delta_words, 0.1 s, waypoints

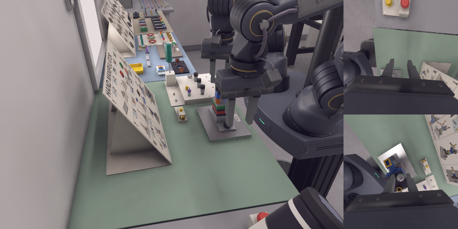R 134 358 717, 1 100 0, -97 1 26, 30. L 141 340 472, 0 100 0, -99 0 -15, 36. Base. Camera 1323, -2 56 83, 100 4 0

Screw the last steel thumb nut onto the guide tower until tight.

R left 2 up 28 away 12 ccw 13 L near 1 tipaway 0 B501500500
